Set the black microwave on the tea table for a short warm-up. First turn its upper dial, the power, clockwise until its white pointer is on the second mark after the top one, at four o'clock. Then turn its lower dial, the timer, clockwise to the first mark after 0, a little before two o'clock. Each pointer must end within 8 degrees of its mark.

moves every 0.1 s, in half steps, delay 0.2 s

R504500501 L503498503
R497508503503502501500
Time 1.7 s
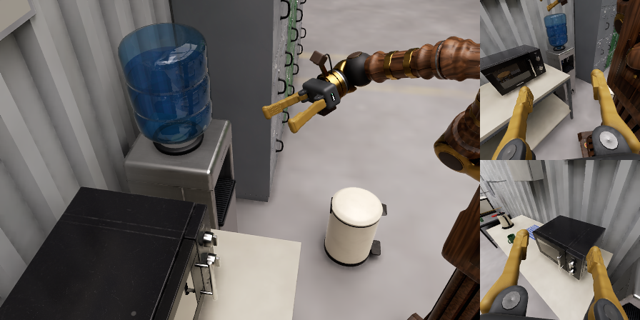C543 R516633422416523450459535585100e615590405 L611673324439517578577488562100e712623274

R487526500503508503500
R473552496506514506500
R461578490509520508500
R452600485512524511500
R448614484513526513491e418568439
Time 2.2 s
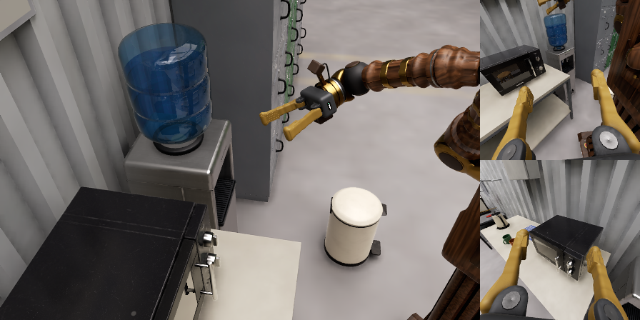C543 R513638422414522455463532587100e613591403 L611673324439517578577488563100e712623274

R450624483513528513500e420564458
R454626484513528513491e421560472 L505498502
R460630482512530511500e419574462
R464630481514530510489e419590456
R466632480514530510500e425612437
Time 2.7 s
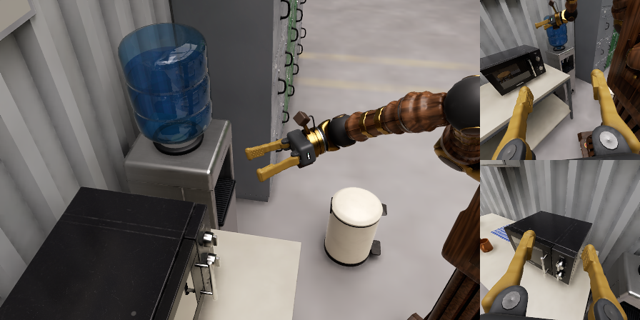C543 R502662417405517473477521595082e599601395 L611673324439517578577488563100e712623274

R468632481515530512490e436634425 L503500501
R471632483513530513500e447646425
R473632482513532514496e449642443
R473630484513532514500e459642453
R474628486513532513500e464644464
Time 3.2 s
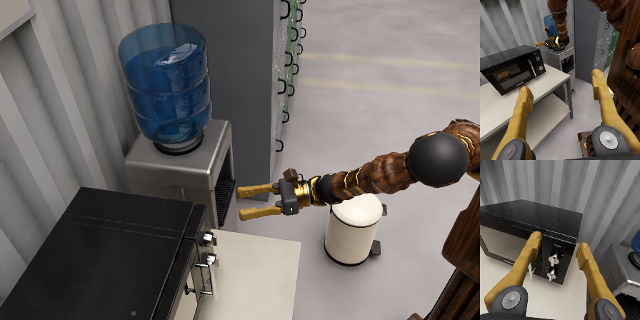C543 R493692412401510496497509600059e584626382 L611673324439517578577488563100e712623274

R477618489512528511500e473636471
R480602490510526509500
R485578493509520508500
R490554495506514506500
R496532499503508503500
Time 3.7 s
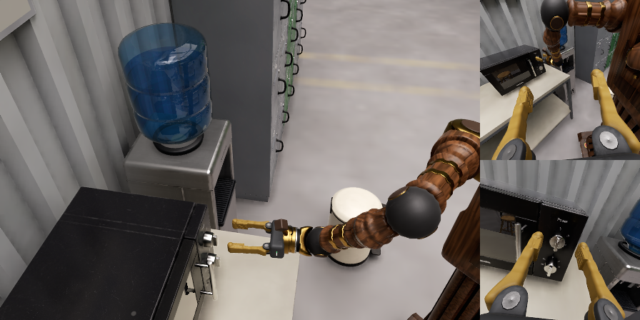C543 R488713409401503515515502599059e579647377 L611673324439517578577488563100e712623274

hold
hold
hold
hold
hold
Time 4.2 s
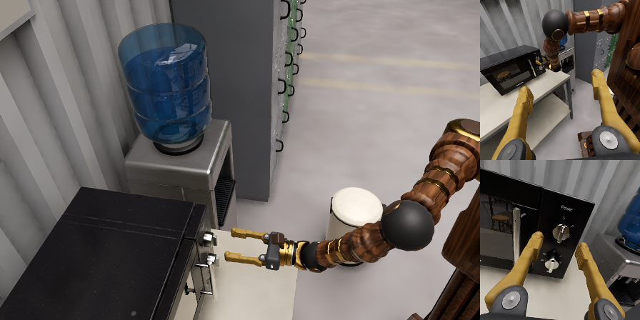C543 R487719408402500520520500598059e578655376 L611673324439517578577488563100e712623274

hold
R504494505
R504494507
hold
hold
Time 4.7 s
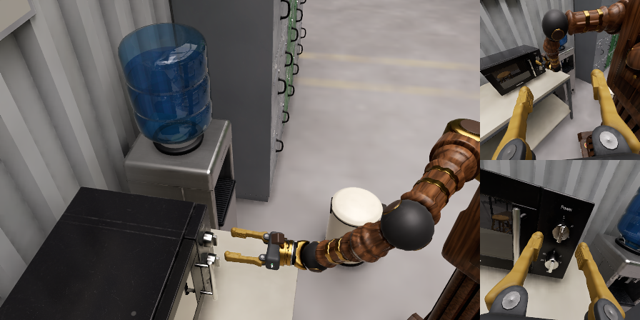C543 R487719408402500520520500598059e578655376 L611673324439517578577488563100e712623274

hold
R487496506
R472494510
R450494515501500502500
R438494517
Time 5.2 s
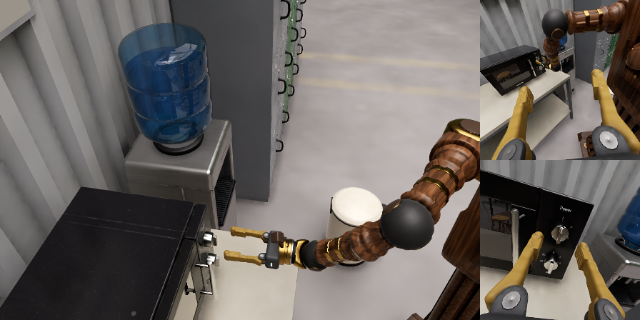C543 R486719408402500520520500598059e578655376 L612673324439517578577488563100e712623274

R441494518
R456496515
R476496510
hold
hold
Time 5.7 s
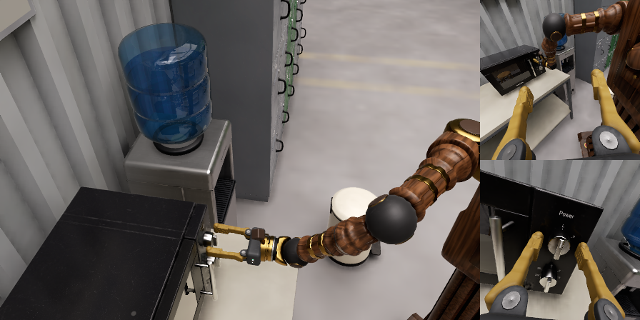C543 R474718411402500520520500598059e572657381 L611673325439517578577488563100e712623274

R503496503500500500460
R503498503500502500460
R503498503500502500460
R503498503500500500460
R504498507500500500490
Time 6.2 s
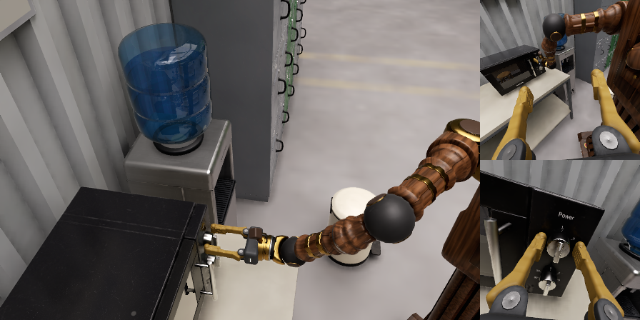C543 R474718411402500520520500598041e572657382 L611673324439517578577488563100e712623274

R504498507500500500490
R504498507498500501490
R504498507484500503500
R504498507465500508500
R504498507437500513500
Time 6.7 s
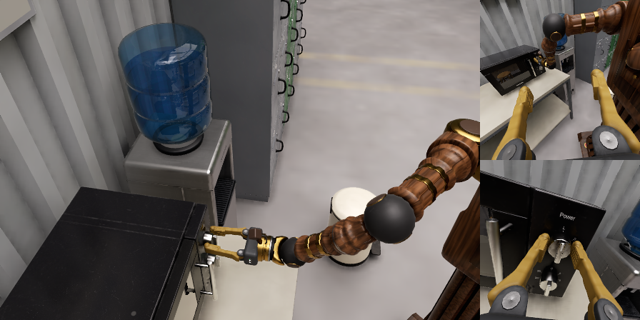C543 R474718411402500520520501598038e572657382 L611673324439517578577488563100e712623274

R504498507415500517500
R504498505397500520500
R504498505388500524500e461490552
R504498505381500524500
R503498503381500524500
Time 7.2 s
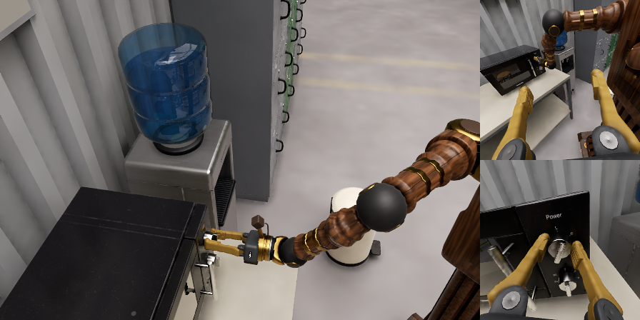C543 R474718411402500520517550585038e569654386 L611673324439517578577488563100e712623274

R503498503381500524500
R503496503382500526500
R503496503384500525500
R505496502386500524500e468508560
R505494502398500522500
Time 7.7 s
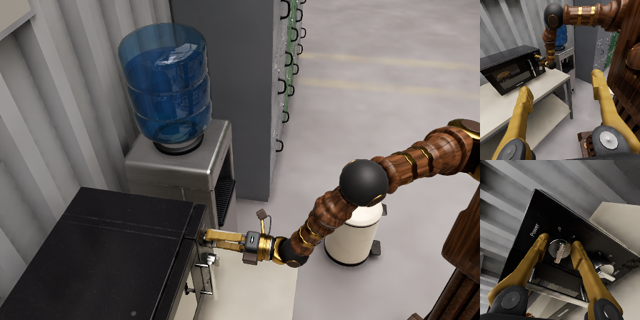C543 R474718411402500520504598519038e562648397 L611673325439517578577488563100e712623274

R505494502414500519500
R505494502438500515500
R503492503457500510500
R503492503477500506500
R503492503489500504500
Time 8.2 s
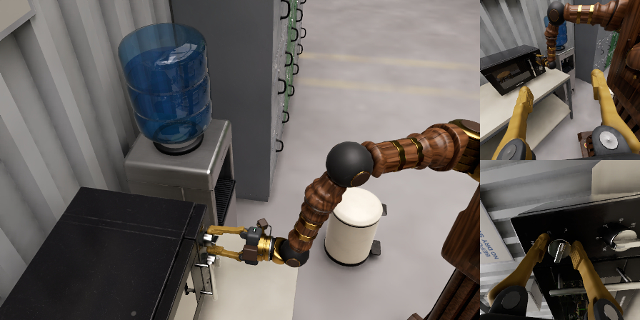C543 R474719411402500520492590458038e557646408 L611673324439517578577488563100e712623274

hold
hold
hold
R503492503501500502521
hold
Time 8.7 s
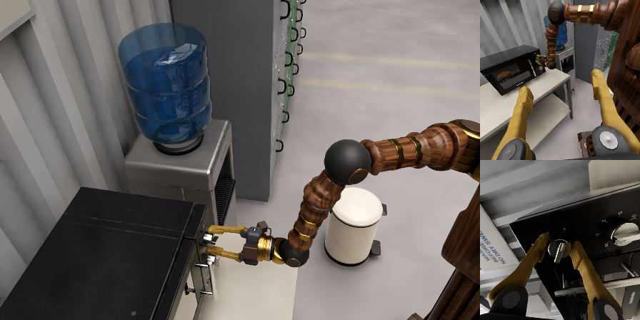C543 R474719411402500520490587451038e556646410 L611673324439517578577488563100e712623274

hold
hold
R505502502
R511502501508500497500
R517500500516500497500
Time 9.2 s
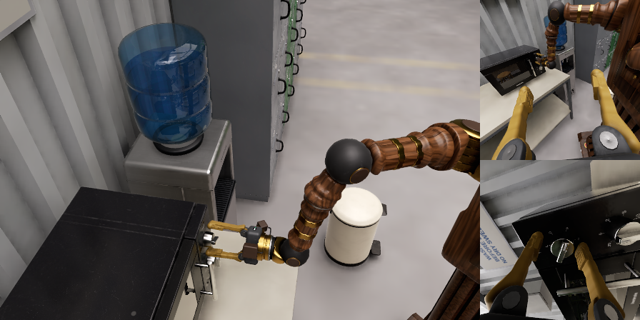C543 R474718411402499520490587451059e556646410 L611673324439517578577488563100e712623274

R525500500526500495500
R529502498535500492500
R533506497544500491500
R535506497547500490500
R533510497549500489500
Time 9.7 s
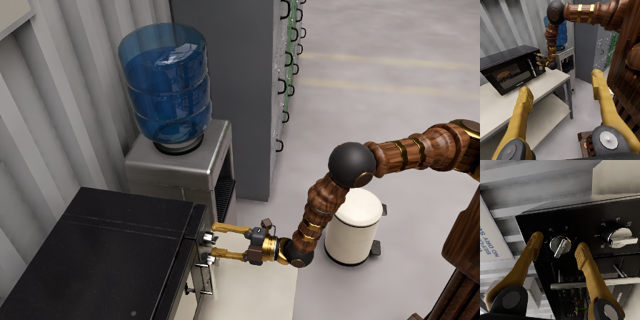C543 R477718411402500520493593465059e557645407 L611673325439517578577488563100e712623274

R530512496550502491500
R527516497550502491500
R525518498550500491500
R523520499549500489500
R522520501549500489500
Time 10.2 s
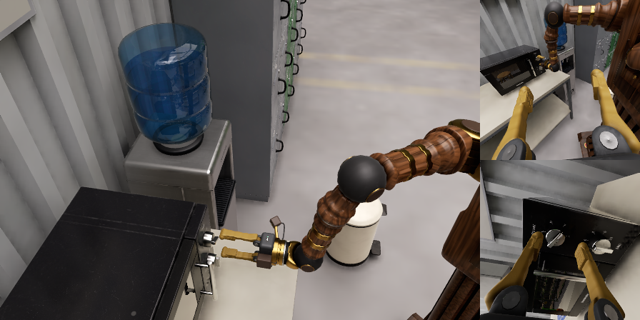C543 R483721409402500520499600499059e561647399 L611673324439517578577488563100e712623274

R519522500549500489500e510542473
R515526501549502489500e509548476
R513526500550502491500e509548478
R511528501550500491500
R509528501547500490500
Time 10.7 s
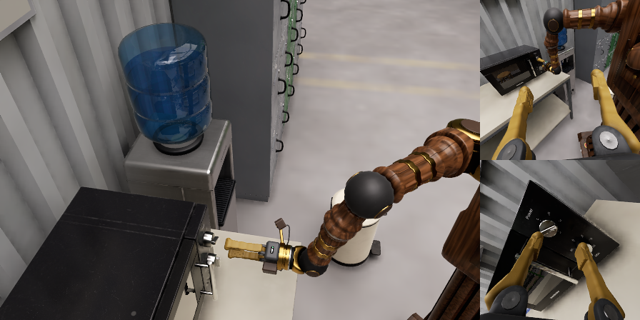C543 R486726409402500520507594534059e564652393 L611673324439517578577488563100e712623274

R508530504547500490500
R505530502549500489500
R505532502549500489500
R503532503549500489500
R501530502550500491500
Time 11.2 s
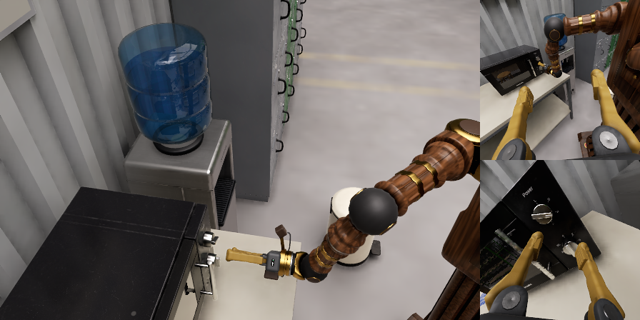C543 R487732409402500520513576564059e566660388 L611673324439517578577488563100e712623274

R499530504550502491500
R497530503547500490500
R498526505542500492500
R498522505535500492500
R499516504526500495500
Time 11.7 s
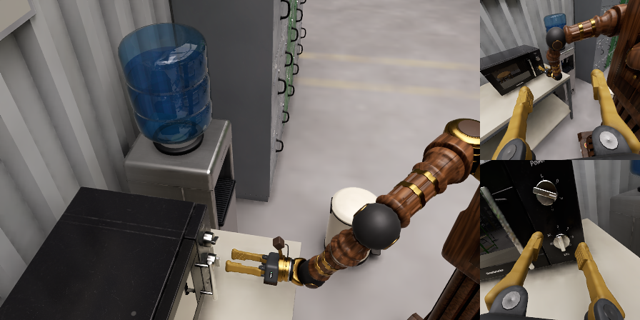C543 R486739409402500520517549586059e569668385 L611673324439517578577488563100e712623274

R501510504518500496500
hold
hold
hold
hold
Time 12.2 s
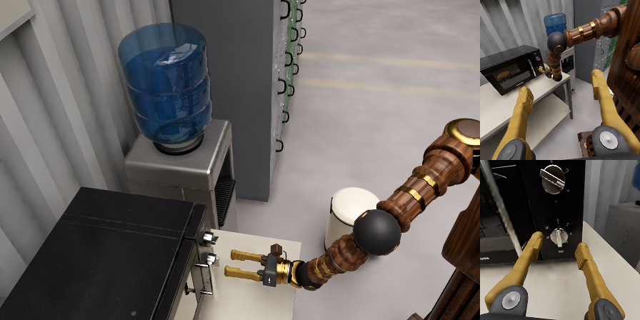C543 R486742409402500520518534592059e570672385 L611673324439517578577488563100e712623274

R489500504
R475500507
R455500511
R444498515
R448498516
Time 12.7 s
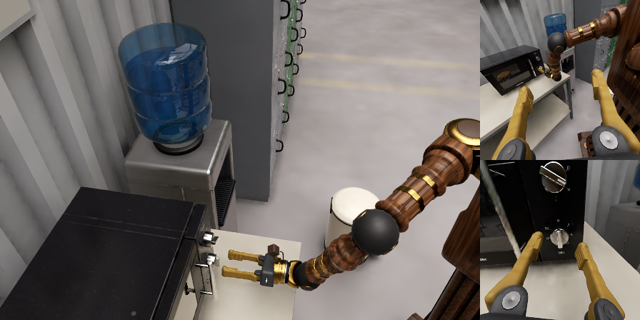C543 R483742409402500520518534592059e569673386 L612673324439517578577488563100e712623274

R462496513
R480496509
hold
hold
R503498503500500500460
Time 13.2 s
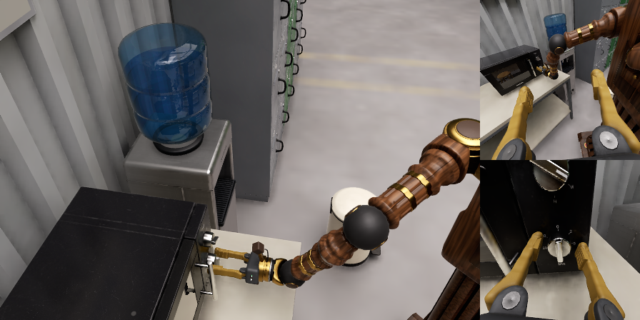C543 R474742411402500520518534592059e566675390 L611673324439517578577488563100e712623274

R503498503500500500460
R503498503500500500460
R504498505500502500462
hold
hold
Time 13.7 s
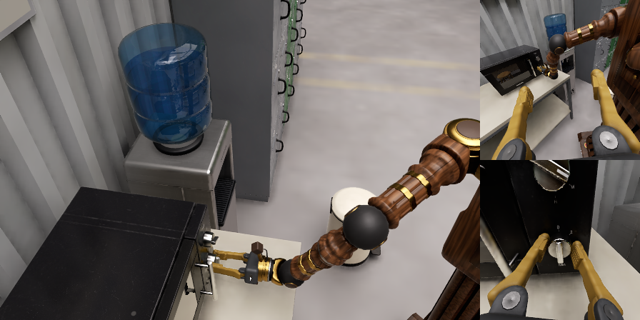C543 R474742411402500520518534592038e566676391 L611673324439517578577488563100e712623274

R503498503496502501500
R503498503482502504500
R503498503462502507500
R503498503431500513500
R503498503405500520500
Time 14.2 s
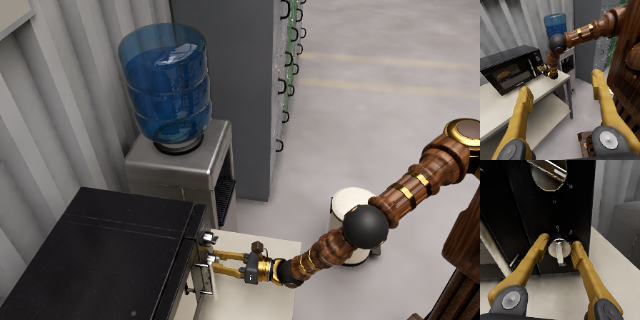C543 R474742411402500520518539590038e565676391 L612673324439517578577488563100e712623274

R503498503393500522500
R503498503397500520500
R503498503417500516500
R503498503439500513500
R503498503465500508500
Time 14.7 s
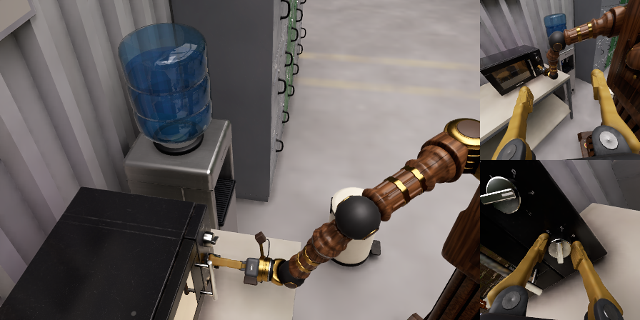C543 R474743411402500520510587549038e562673395 L611673325439517578577488563100e712623274

R503496503482500504500
hold
hold
hold
hold
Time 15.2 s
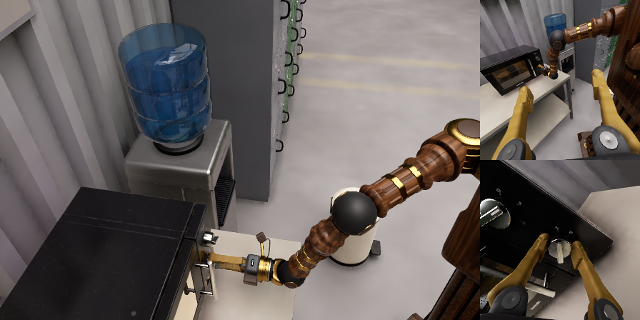C543 R474743411402500520506595530038e561672398 L611673324439517578577488563100e712623274

hold
hold
hold
hold
hold
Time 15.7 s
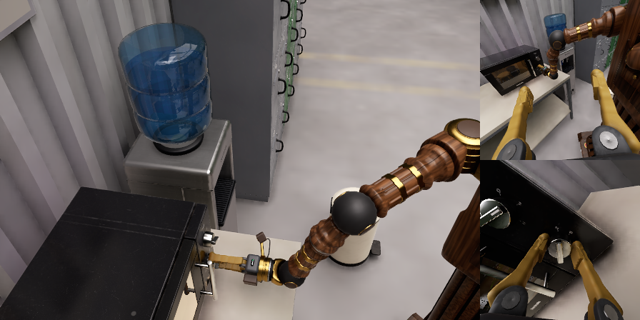C543 R474743411402500520506595530038e561672398 L611673324439517578577488563100e712623274

hold
hold
hold
hold
hold
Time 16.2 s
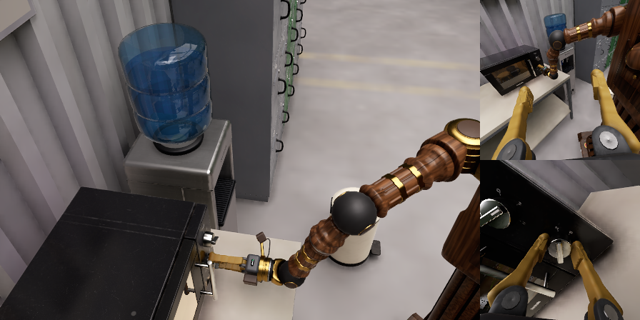C543 R474743411402500520506595530038e561672398 L611673324439517578577488563100e712623274

hold
hold
hold
hold
hold
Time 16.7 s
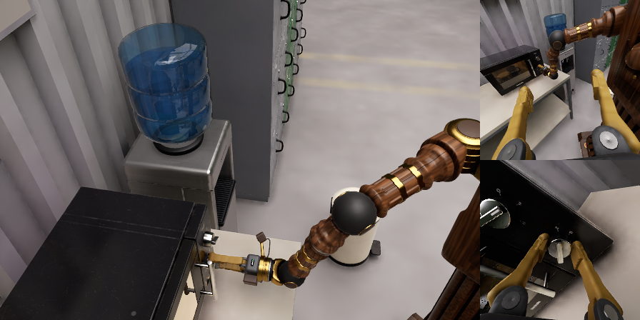C543 R474743411402500520506595530038e561672398 L611673324439517578577488563100e712623274

hold
R503496503500500500521
hold
hold
R505500502
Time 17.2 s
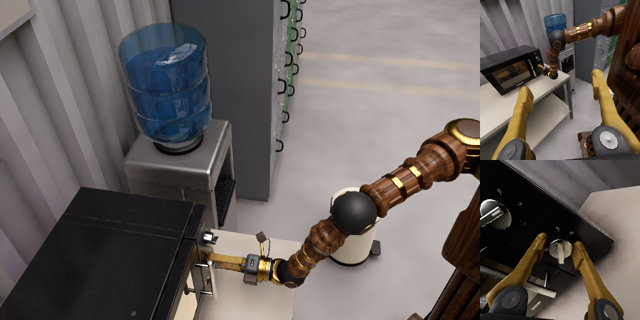C543 R473742411402499520505595530051e561672398 L611673324439517578577488563100e712623274

R509500501
R527498497
R549496494500500500507
R582490487
R609482479500500500539e521476463
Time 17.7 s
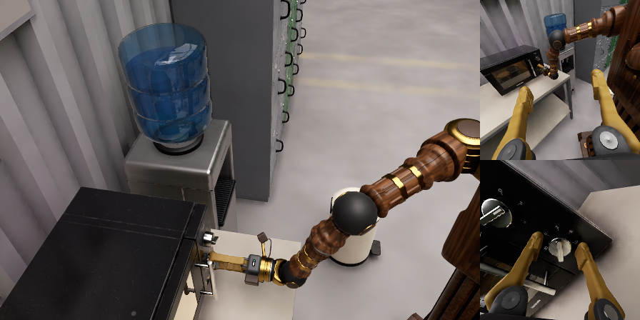C543 R475742411402500520506595530059e561672397 L611673325439517578577488563100e712623274

R623468477
R622456479501502502525
R598452483
R571452491
R540466495
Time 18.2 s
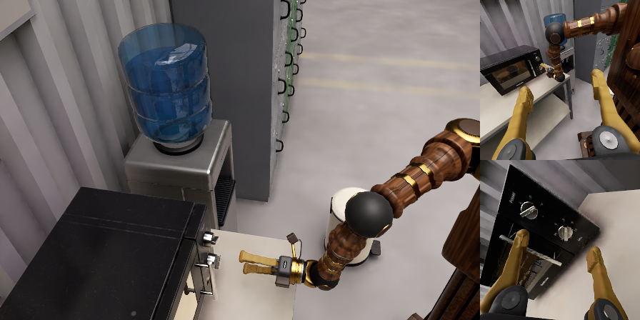C543 R496738406402500520506595530100e565664390 L611673324440517578577488562100e712623274

hold
hold
R503496503500500500500
hold
hold
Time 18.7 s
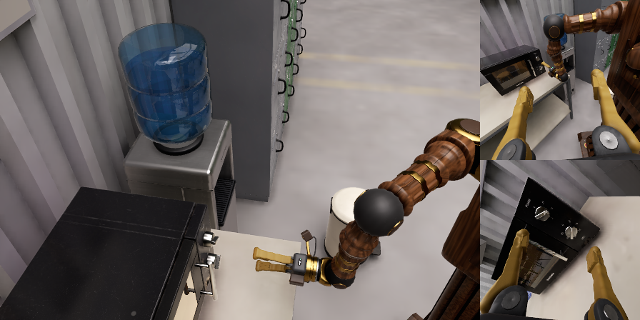C543 R503733405402500520506595530100e568658386 L611673324439517578577488563100e712623274

hold
hold
hold
hold
hold
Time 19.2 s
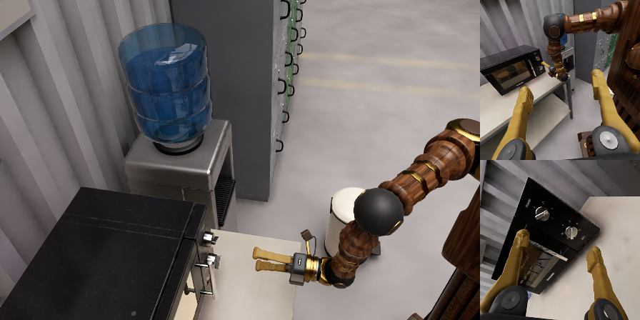C543 R503732405402500520506595530100e568657386 L611673324439517578577488563100e712623274

hold
hold
hold
hold
hold
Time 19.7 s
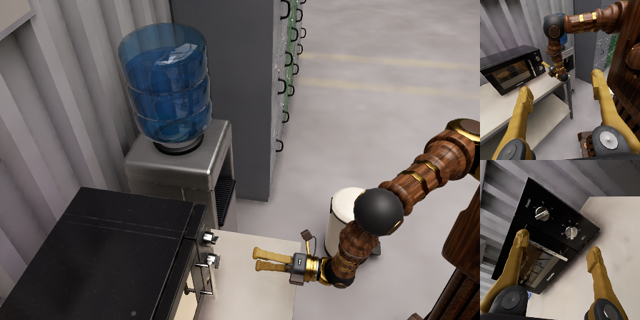C543 R503732405402500520506595530100e568657386 L611673324439517578577488563100e712623274

hold
hold
hold
hold
hold
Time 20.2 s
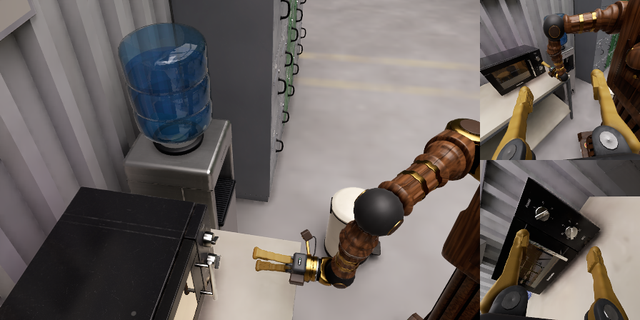C543 R503732405402500520506595530100e568657386 L611673324439517578577488563100e712623274

hold
hold
hold
hold
hold
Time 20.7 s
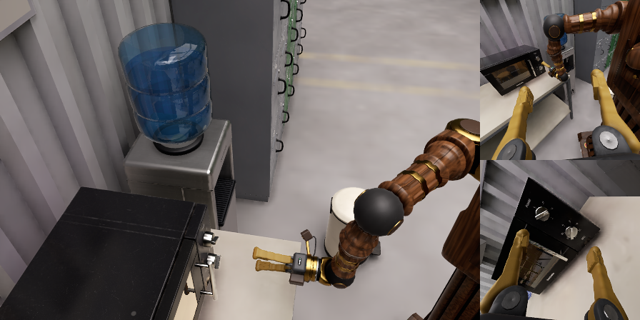C543 R503732405402500520506595530100e568657386 L611673324439517578577488563100e712623274

hold
hold
hold
hold
hold
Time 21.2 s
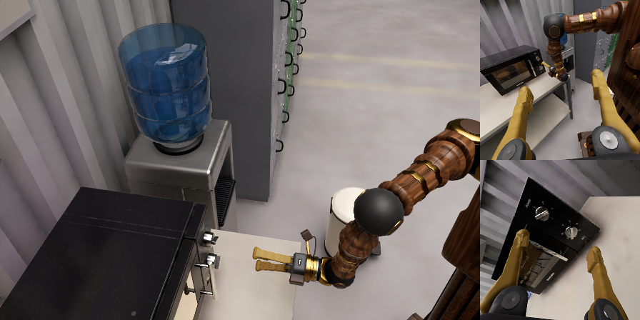C543 R503732405402500520506595530100e568657386 L611673324439517578577488563100e712623274

hold
hold
hold
hold
hold
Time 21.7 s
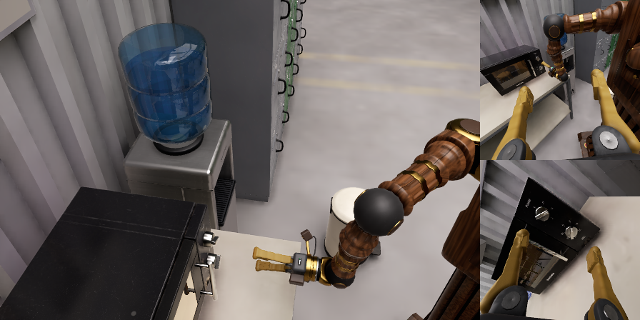C543 R503732405402500520506595530100e568657386 L611673324439517578577488563100e712623274

hold
hold
hold
hold
hold
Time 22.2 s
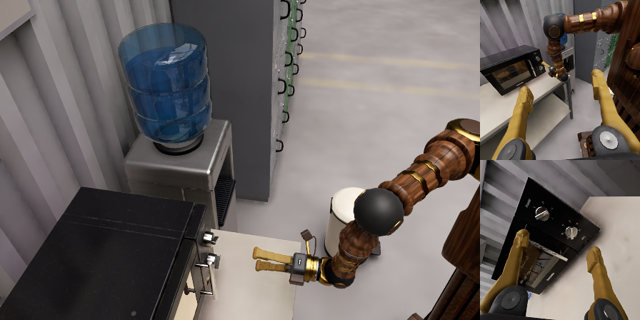C543 R503732405402500520506595530100e568657386 L611673324439517578577488563100e712623274

hold
hold
hold
hold
hold
